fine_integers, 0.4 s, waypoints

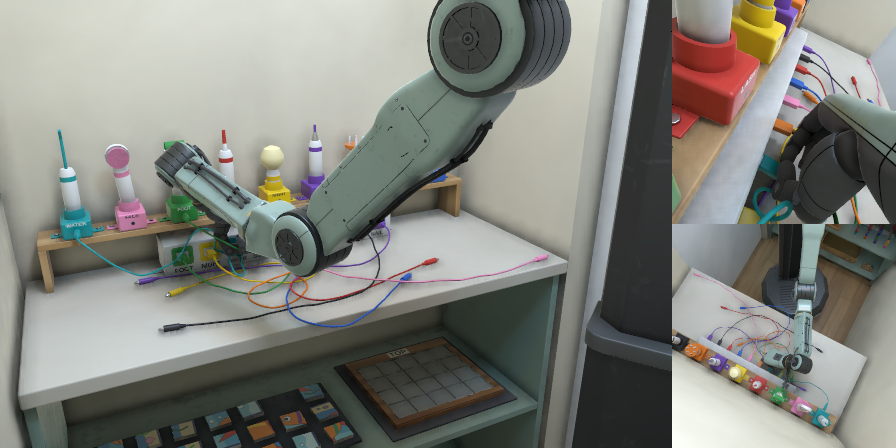R 678 -227 36, 21 -10 -97, -61 -79 -5, 0, tips 22 53 128, 25 69 131, 8 53 90, -13 49 80. Base. Camera -127 633 533, 51 -79 -35, -84 -54 -2
67825,-22731,3604,29257,-10083,3622,0,2243,5287,12817,2455,6872,13105,773,5252,8968,-1346,4851,7985,0,0,0

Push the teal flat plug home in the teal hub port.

68274,-23050,3603,29265,-10081,3615,0,2657,7449,11285,2953,4453,11457,774,5236,8315,-1345,4857,7426,-2,0,-3
